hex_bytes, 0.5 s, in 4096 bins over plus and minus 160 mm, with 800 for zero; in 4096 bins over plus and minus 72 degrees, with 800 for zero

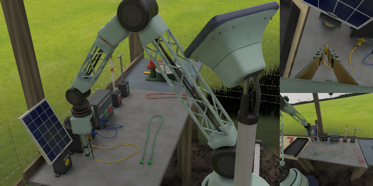R -310 951 1284, 0 100 2, 7 -2 100, 12. Base. Camera 1858, -3 44 90, 100 7 0

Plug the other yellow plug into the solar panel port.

B3F7558B97FE803977FFF800800800
